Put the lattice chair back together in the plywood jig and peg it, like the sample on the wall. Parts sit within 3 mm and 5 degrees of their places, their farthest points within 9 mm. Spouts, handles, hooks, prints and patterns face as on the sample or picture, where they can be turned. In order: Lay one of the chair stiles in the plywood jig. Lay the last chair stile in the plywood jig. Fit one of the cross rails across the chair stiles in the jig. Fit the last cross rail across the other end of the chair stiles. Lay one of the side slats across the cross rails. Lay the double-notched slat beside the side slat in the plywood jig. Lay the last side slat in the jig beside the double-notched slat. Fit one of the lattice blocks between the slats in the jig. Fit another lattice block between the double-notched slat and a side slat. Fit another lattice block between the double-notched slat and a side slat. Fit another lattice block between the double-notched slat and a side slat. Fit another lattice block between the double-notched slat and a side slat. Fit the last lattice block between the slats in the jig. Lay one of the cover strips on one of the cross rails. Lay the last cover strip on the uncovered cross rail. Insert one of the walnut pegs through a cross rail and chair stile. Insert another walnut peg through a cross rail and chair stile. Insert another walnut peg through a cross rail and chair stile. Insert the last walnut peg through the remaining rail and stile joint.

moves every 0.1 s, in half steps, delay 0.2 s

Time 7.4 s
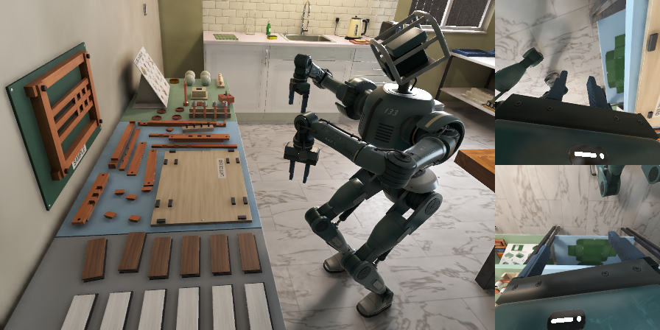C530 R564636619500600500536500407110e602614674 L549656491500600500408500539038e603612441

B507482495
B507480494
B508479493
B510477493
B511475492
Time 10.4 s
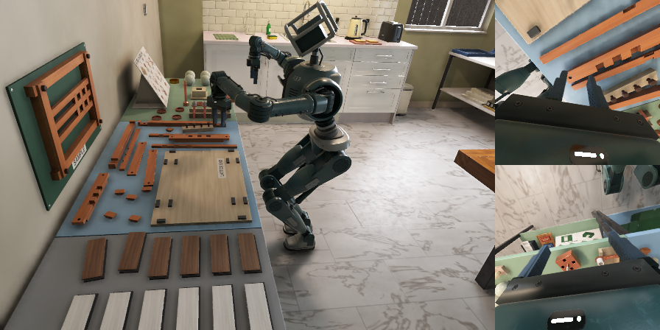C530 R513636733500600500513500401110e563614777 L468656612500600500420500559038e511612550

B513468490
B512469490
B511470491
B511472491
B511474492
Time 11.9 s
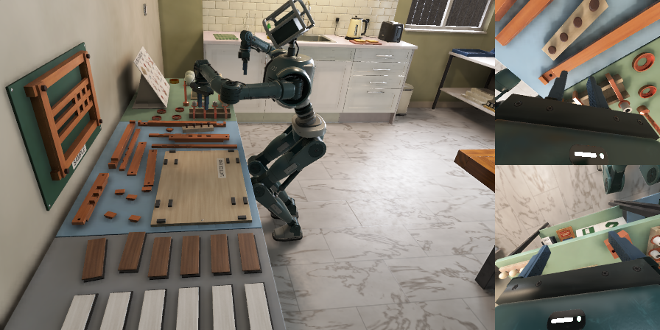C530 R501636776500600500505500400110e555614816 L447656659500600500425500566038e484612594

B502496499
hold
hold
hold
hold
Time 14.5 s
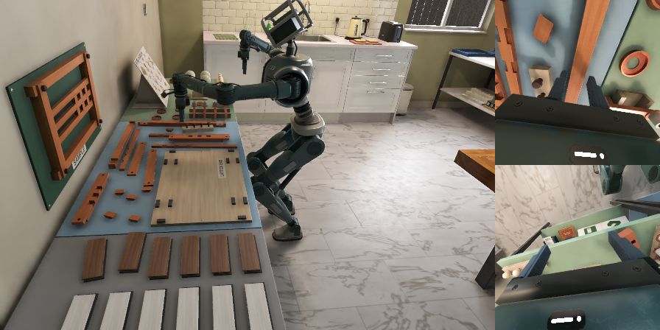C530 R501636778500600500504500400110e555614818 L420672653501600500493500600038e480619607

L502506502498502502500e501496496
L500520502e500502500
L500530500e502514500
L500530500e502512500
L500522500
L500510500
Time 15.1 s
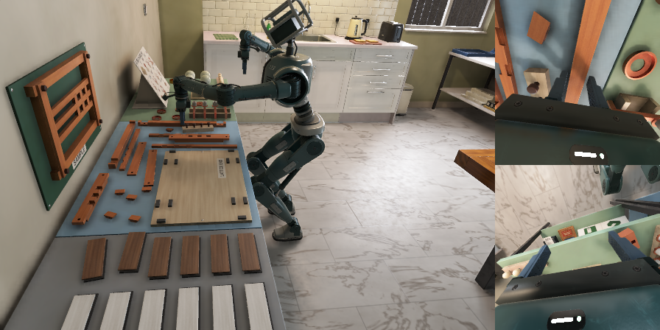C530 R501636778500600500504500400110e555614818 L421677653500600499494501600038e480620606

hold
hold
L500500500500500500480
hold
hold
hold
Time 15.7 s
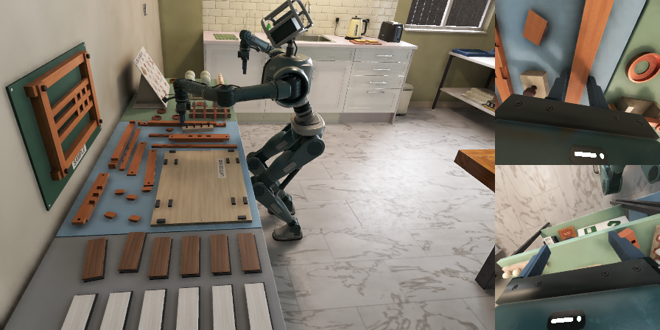C530 R501636778500600500504500400110e555614818 L421679653500600499494501600031e480621606

hold
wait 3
L500486500
L500466498500498500500
L505430491502494500500
L514408480502488500500
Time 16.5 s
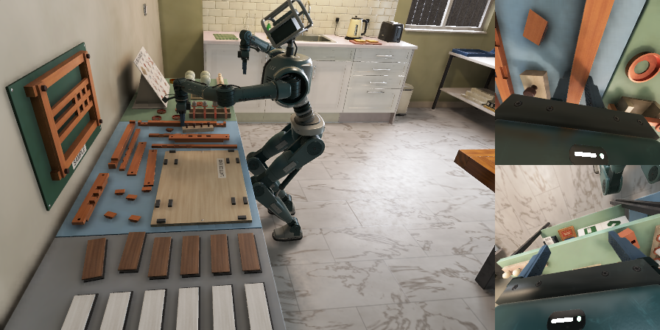C530 R501636778500600500504500400110e555614818 L420675653500600499493501600028e480619606

L528420452502480500500
L541450426502472500500
L549478409504468500500e546494402
L555492405504468501500e556498400
L555500405502468502500e561504410
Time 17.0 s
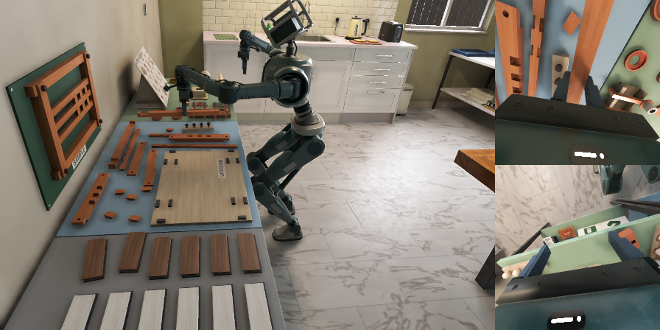C530 R501636778500600500504500400110e555614818 L427659641499600501476498597028e487613588

L555502407502468500500e570506415
L555502405504468500500e573504422
L555502405504468500500e580504428
L555500405502468502500e583500435
L555498407502468502500
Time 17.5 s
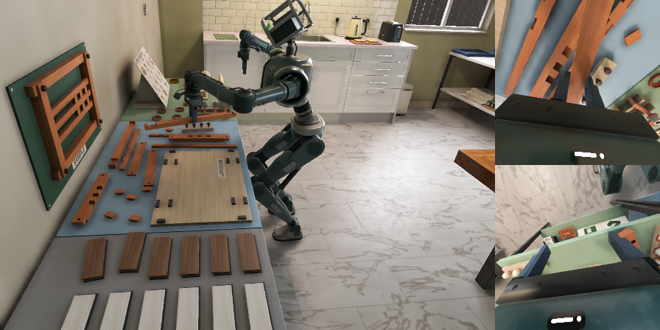C530 R501636778500600500504500400110e555614818 L442658614497600504447495585028e506614565

L555498405502468502500
L553500405502470502500
L553500407502470502500
L553500407500468502500
L553500405500468502500
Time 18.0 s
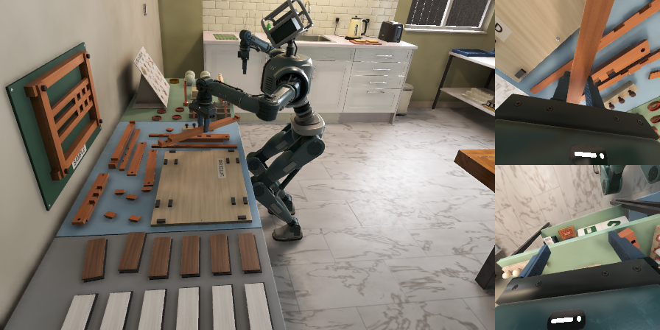C530 R501636778500600500504500400110e555614818 L458658585493600505423491563028e531614552

L555500405502468504500
L555498405502468504500
L553498407500468502500
L553500407500468502500
L553500405500468504500
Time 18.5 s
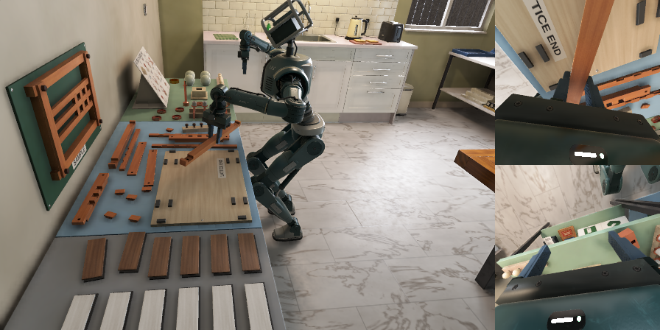C530 R501636778500600500504500400110e555614818 L472658561489599504409488539028e554612548

L555498405499468504500
L553500407498468502500
L553508407500468502500e545500506
L551520409500470504500e539506507
L541542426499472504500e529500506
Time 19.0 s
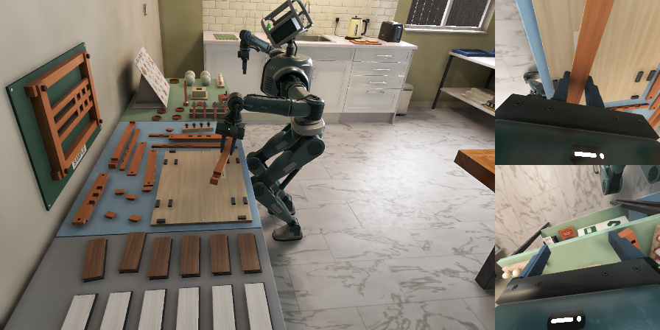C530 R501636778500600500504500400110e555614818 L488659532485599500401485506028e570610550

L530558448498476502500
L515548474498486500500
L505528491
L500512500
L500502500
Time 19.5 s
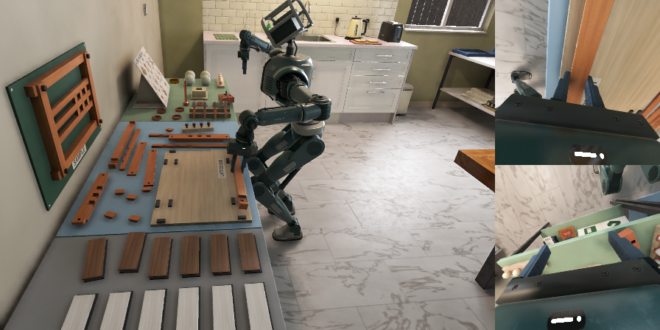C530 R501636778500600500504500400110e555614818 L495670520483598496402483489028e574610551

hold
hold
hold
L496506499
L492510499500502500500
L492510503
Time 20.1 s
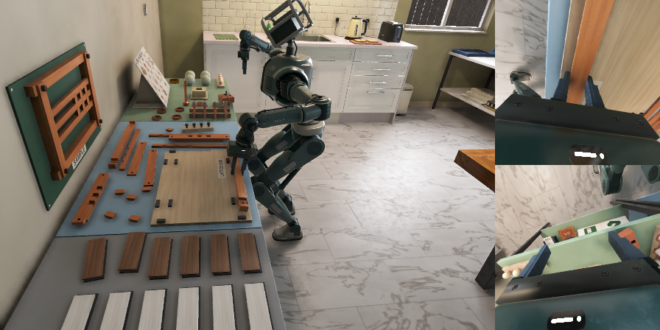C530 R501636778500600500504500400110e555614818 L494671520483598496402483489028e574610551

L497506504502500500500
L500506504
L502506502502500502500
L504504501
L506502501502502498500
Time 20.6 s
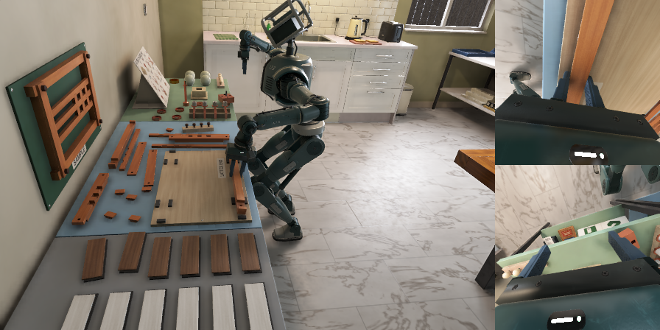C530 R501636778500600500504500400110e555614818 L494674520483598498402483489028e573610550

L504504500502502488500
L502506500503500477500
L500508500501500476500
L498506500500500480500
L498504500501500490500
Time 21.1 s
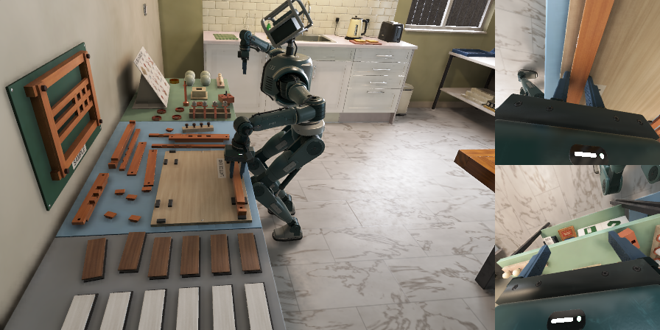C530 R501636778500600500504500400110e555614818 L494675520495600500401495489028e566611549

hold
hold
L500504500
L500510500
L500520500
L500530500
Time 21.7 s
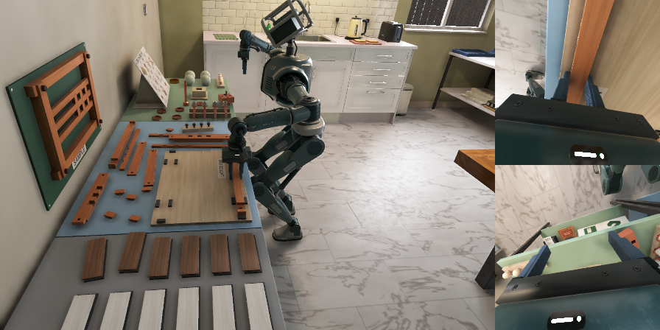C530 R501636778500600500504500400110e555614818 L494676520500600500401500489028e563611549

L500532500
hold
L500520500
L500510500
L500508500
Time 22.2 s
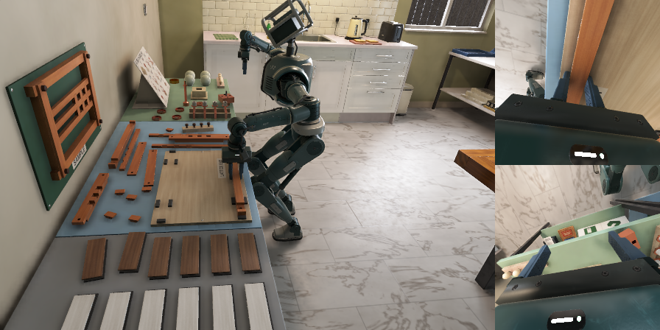C530 R501636778500600500504500400110e555614818 L494676520500600500401500489028e563611549

hold
hold
L500508500502500500510
L500508500502500500508
hold
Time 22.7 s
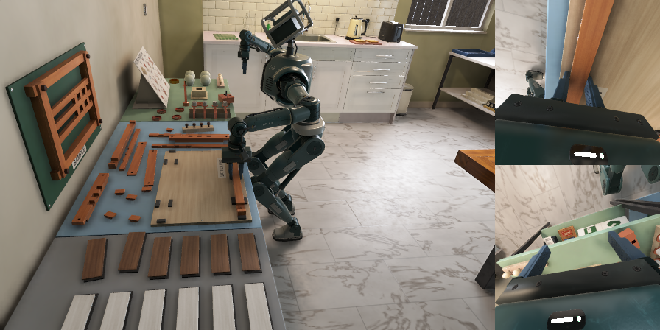C530 R501636778500600500504500400110e555614818 L494676520501600500401501489033e563611549

hold
hold
hold
L500488500
L500472500
L500448500498496500500
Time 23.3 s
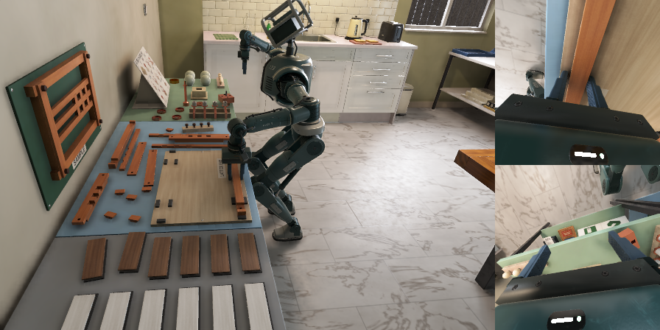C530 R501636778500600500504500400110e555614818 L494676520500600500401500489036e563611549

L500432500500492500500
L500446500500482500500
L498470500500472500500
L496488500500468500500
L496498500500470500500
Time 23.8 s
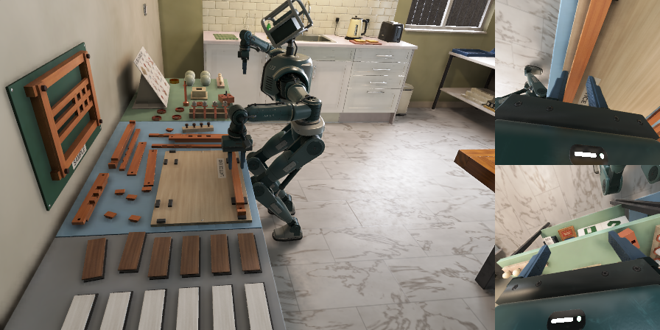C530 R501636778500600500504500400110e555614818 L494663520500600500403500476036e564611549

L498502500500478500500
L500502500500486500500
L500500500
L500500500500498500500
hold
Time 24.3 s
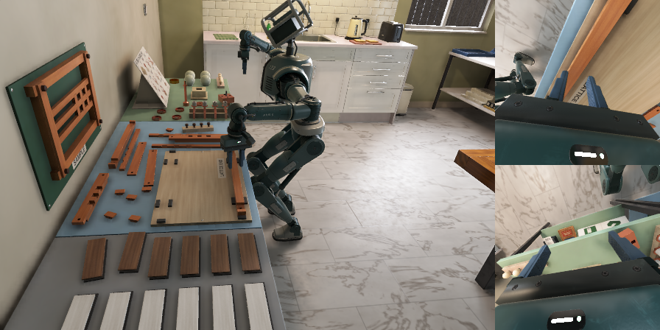C530 R501636778500600500504500400110e555614818 L493662520500600500409500459036e563611549

hold
B499501498
B498503493
B495506485
B492509477
B490512469
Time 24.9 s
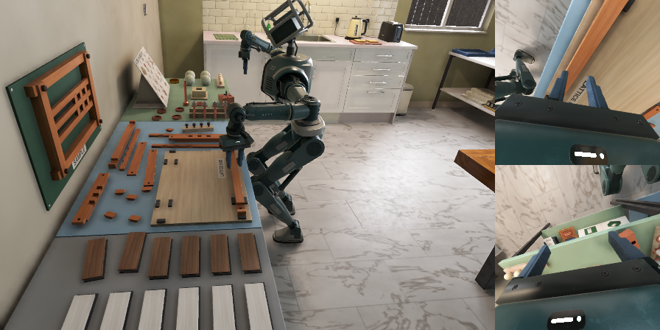C530 R504636778500600500502500400110e559614817 L490662521500600500408500461036e562611547

B488515461
B485519454
B483521448
B482523443
B480526437
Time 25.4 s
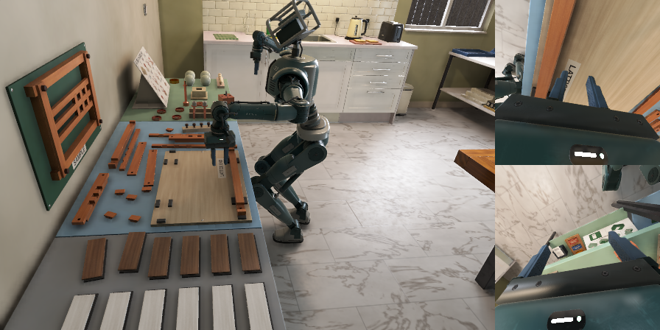C530 R527636777500600500487500401110e587614807 L473662525500600500403500476036e547611541

B479528432
B478529428
B477531424
B476532421
B475533420
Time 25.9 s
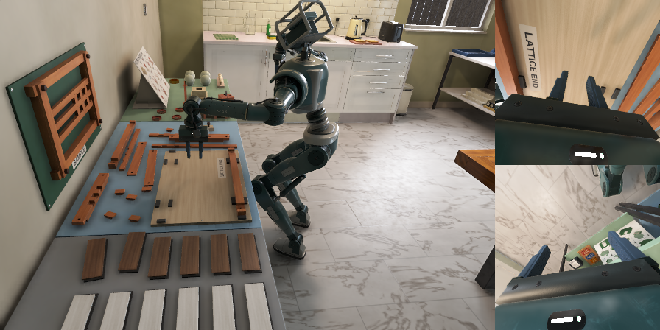C530 R564636768500600500461500408110e630614781 L446662540500600500400500502036e522611535

B475534419
B475534418
B475533419
B475532420
B476532422
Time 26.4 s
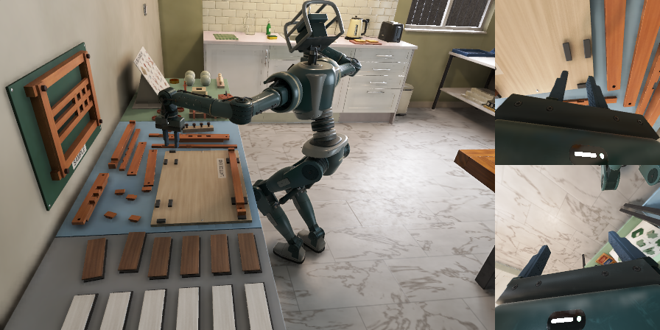C530 R603636745500600500434500425110e670614737 L420662564500600500406500533036e491611536

B477531425
B478530429
B479528433
B481525437
B482522443
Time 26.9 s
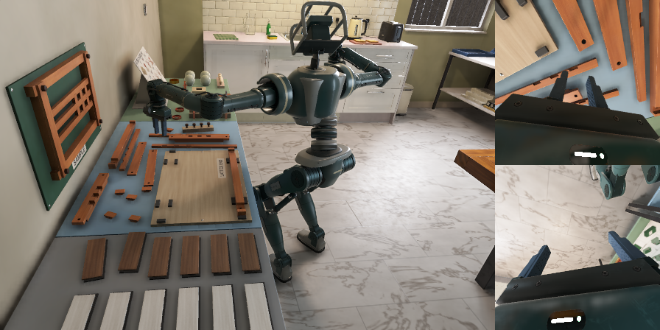C530 R633636711500600500415500448110e693614688 L404662595500600500420500560036e464611545

B484520449
B486518456
B488515463
B490512470
B493509478
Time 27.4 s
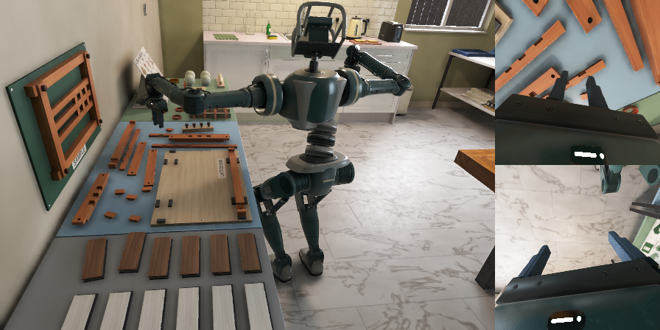C530 R644636691500600500407500463110e700614653 L399663613500600500431500572036e449611556

B495505486
B498502494
hold
hold
hold
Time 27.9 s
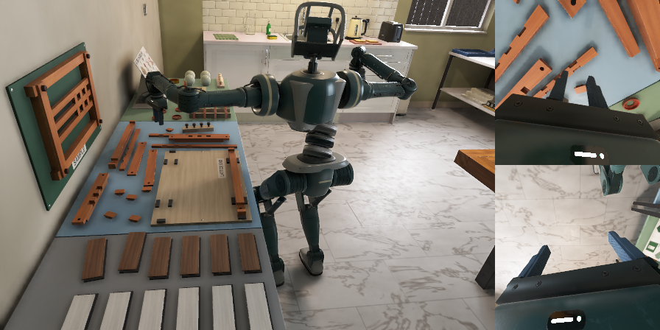C530 R647636685500600500406500467110e701614644 L398662618500600500434500575036e445611559

hold
L496500497500494500500
L489500491500486502500
L475500481500474502500
L462500472500466504500
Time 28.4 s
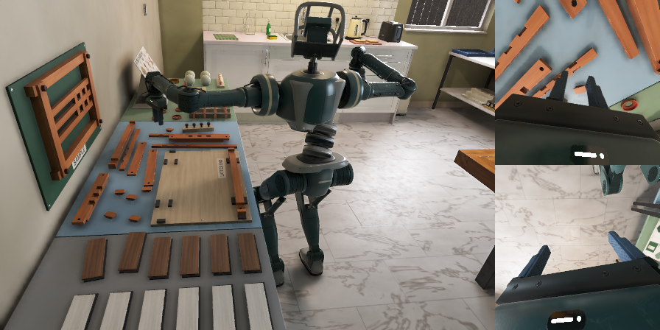C530 R647636685500600500406500467110e701614644 L397662617499600500431499572036e445611559

L456500467500462504500
L453500465500462504500
L453500465502462504500
L453500465503462506500
L453500465501462506500
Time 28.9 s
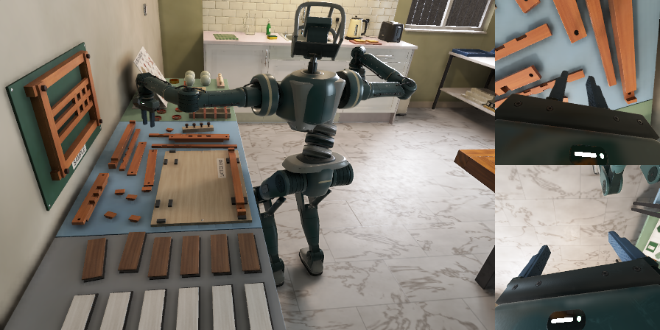C530 R647636684500600500406500467110e701614644 L384662608496600501409496540036e445611559

L454500467500462504500
L456500467502464504500
L455502465503464506500
L456510467503462506500
L458522473504466503500
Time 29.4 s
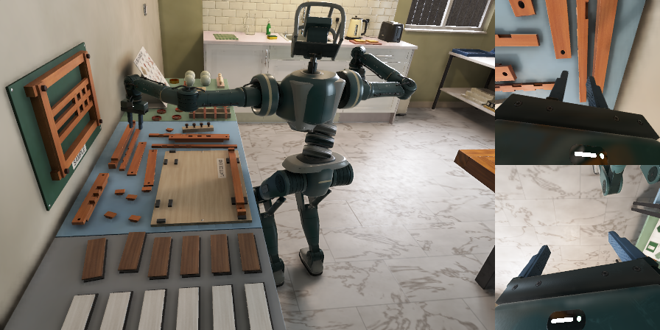C530 R647636684500600500406500467110e701614644 L372663599492600500401492509036e444611563

L459534481502476502500
L462538487500486502500
L469526496
L478510499
hold
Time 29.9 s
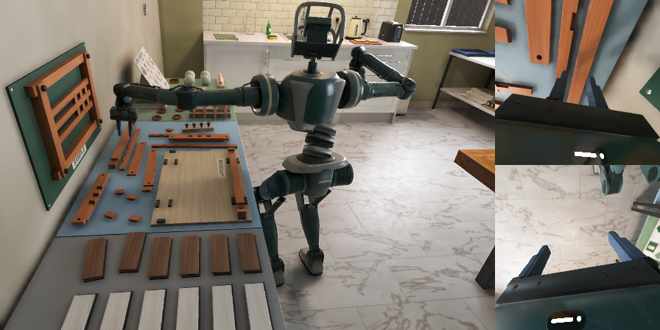C530 R647636684500600500406500467110e701614644 L362670594490600500401490489036e440614575

hold
hold
L494502499
L490506497
L492520499500500502500
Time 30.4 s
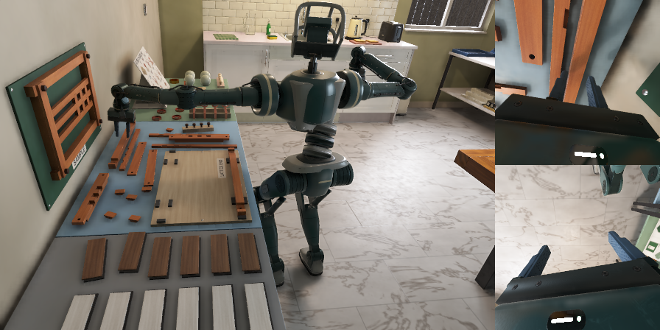C530 R647636684500600500406500467110e701614644 L360671594490599500401490489036e440615579

L496532500
L498532498
L498532500498500500482
L496534500
hold
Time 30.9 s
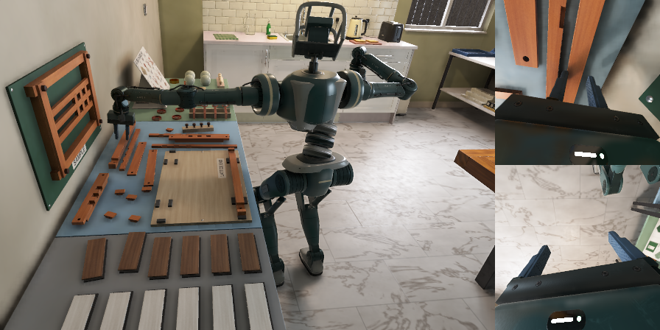C530 R648637685500600500406500467110e701614644 L360674594489599500401489489028e439616582

hold
hold
hold
L486532498500500502521
hold
L488532499
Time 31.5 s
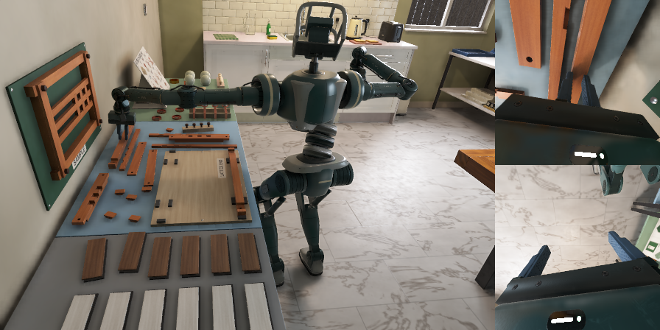C530 R648637684500600500406500467110e701614644 L361674594490600500401490489018e439617583

hold
hold
hold
L484528498
hold
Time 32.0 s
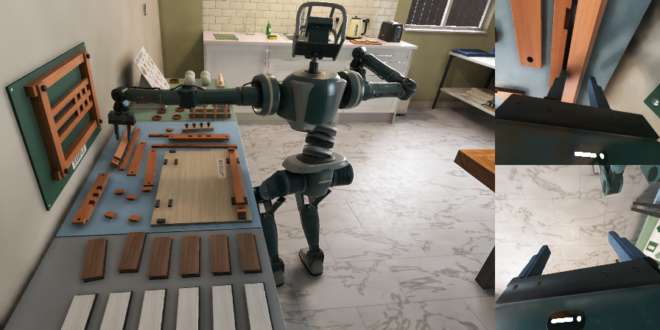C530 R648637685500600500406500467110e701614644 L361675594492600500401492489040e439617584

hold
hold
hold
hold
L500494500
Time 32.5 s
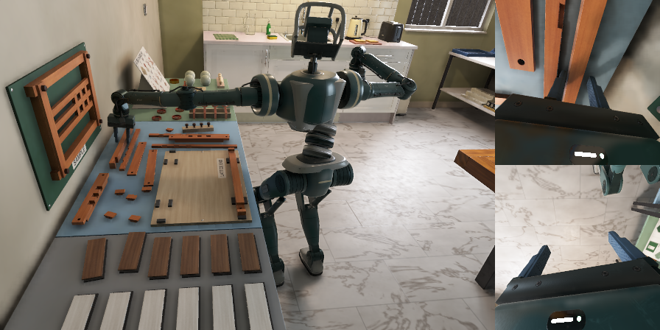C530 R647636685500600500406500467110e701614644 L359678594489599500401490489039e439618583

L500488500
L500468502
L502448504
L511428507
L522418513
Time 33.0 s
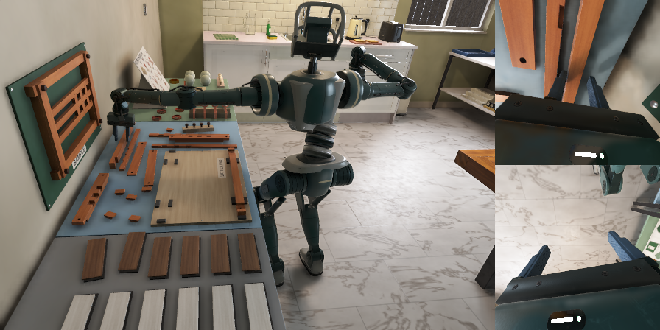C530 R647636684500600500406500467110e701614644 L359673594489599500401489489039e439615581

L535422526
L547434535
L549458534
L544478531
L529494521
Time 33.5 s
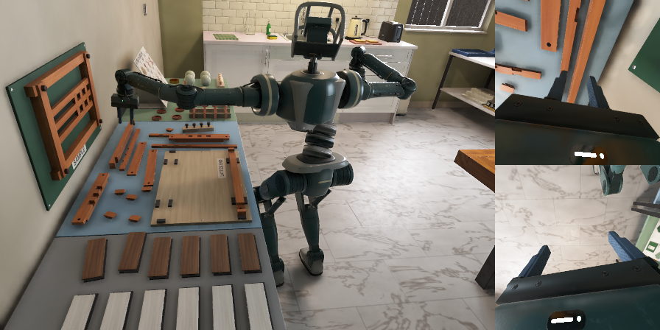C530 R647636684500600500406500467110e701614644 L368653600489599500401489489039e442611568

L515500510
L507502505
hold
hold
L491508491
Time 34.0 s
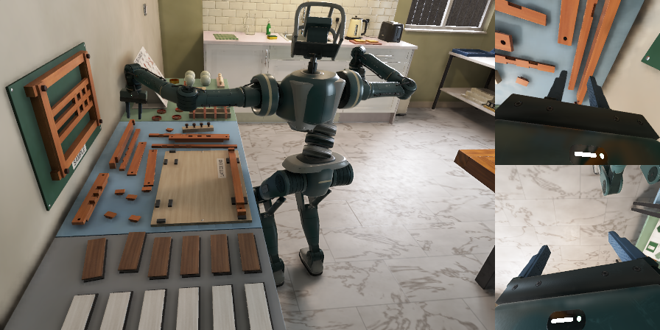C530 R647636684500600500406500467110e701614644 L374651604489599500401489489039e443611566

L481518480
L468540466502500502500
L458558457
L467568462502500502500
L481568480
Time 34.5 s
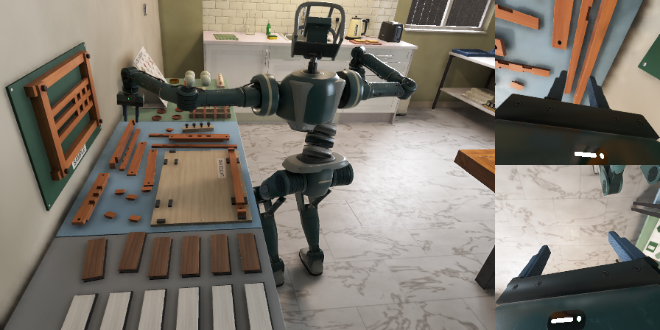C530 R647636684500600500406500467110e701614644 L367659597489599501401489489039e442612567

L493550491500500502500
L498528498
L500510498
L500502500
L500500500
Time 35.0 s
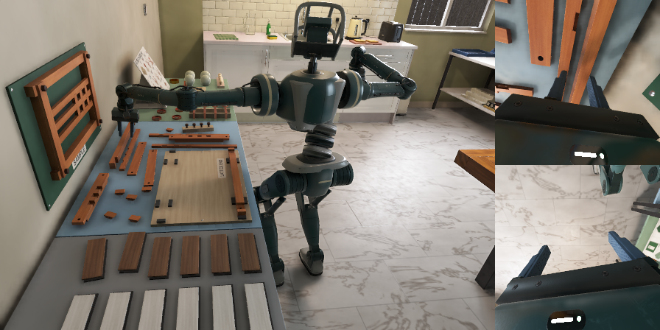C530 R647636684500600500406500467110e701614644 L365671594488599502401488489039e442613568

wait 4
L500500502
hold
hold
hold
L500506500
L502512500498500502500
L502514500
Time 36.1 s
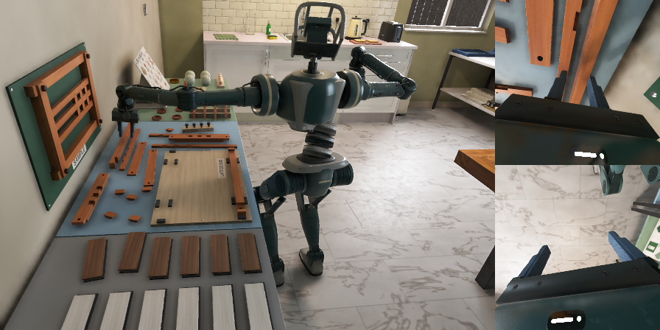C530 R647636684500600500406500467110e701614644 L365671595488599502401488489039e442613568

L500510498
L496506499
L492502499500500502500
L488502499499500504500
L486504500499500506500
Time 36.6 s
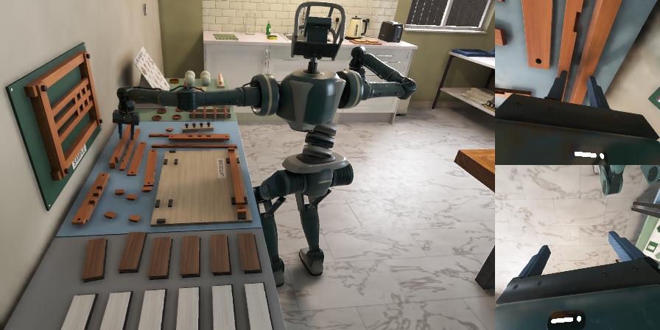C530 R647636685500600500406500467110e701614644 L364673594486599501402486489039e442613568

L486504500
L486506500500500504500
L486506500500500504500
L488508499500500504500
L488508499499500504500
